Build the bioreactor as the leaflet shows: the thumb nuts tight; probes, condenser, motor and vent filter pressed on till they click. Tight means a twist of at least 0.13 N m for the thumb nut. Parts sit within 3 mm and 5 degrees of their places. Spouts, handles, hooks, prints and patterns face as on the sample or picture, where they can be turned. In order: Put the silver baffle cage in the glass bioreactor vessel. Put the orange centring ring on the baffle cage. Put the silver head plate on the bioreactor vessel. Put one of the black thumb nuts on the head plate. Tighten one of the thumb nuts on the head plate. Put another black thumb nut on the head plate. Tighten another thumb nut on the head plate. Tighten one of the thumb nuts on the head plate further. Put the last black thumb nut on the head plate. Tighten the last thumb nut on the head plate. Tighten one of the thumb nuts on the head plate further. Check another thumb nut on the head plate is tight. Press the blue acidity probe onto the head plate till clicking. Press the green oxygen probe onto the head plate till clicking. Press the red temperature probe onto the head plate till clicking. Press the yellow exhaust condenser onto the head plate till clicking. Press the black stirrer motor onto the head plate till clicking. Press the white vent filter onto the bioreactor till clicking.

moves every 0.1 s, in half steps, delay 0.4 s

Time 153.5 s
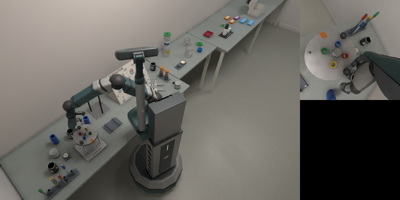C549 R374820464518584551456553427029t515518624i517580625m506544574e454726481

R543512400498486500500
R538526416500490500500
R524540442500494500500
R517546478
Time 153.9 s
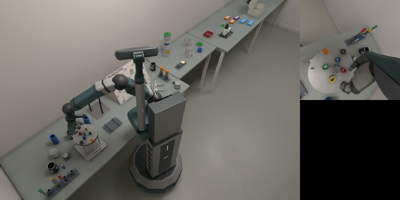C549 R380811448513585551462552424027t515518624i514575625m506544574e459723476

R519540508500502500500
R499524526500506500500
R454508535500510500500
R452494515
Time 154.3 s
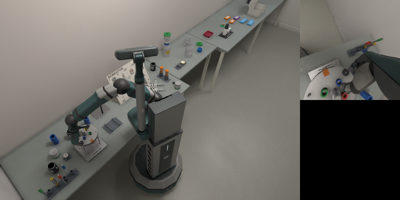C549 R387816431509585552468552421027t515518624i515576625m506544574e461725468

R500488484500496500500
R541488472500490500500i500496500
R547504493
R504518523500504500500i500499500
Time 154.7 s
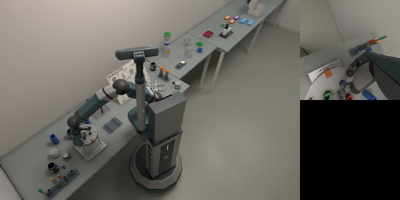C549 R388822433511585551466552421029t515518624i516579625m506544574e459726468

R448512536500512500500
R446494514500508500500i499499500
R486486482500496500500
R527488471500492500500i499496500
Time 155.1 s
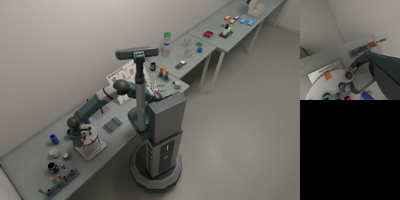C549 R390821431509585552468552421027t515518624i515576625m506544574e461725468

R545506493i500499500
R513518524500502500500
R462510536500508500500
R456496515
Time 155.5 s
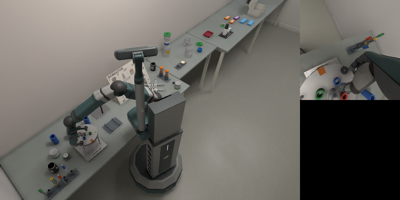C549 R383821433511585551466552422028t515518624i515577625m506544574e457728468

R490488483500498500500
R525488473500492500500i499495500
R541506494500496500500i500499500
R512518521500504500500
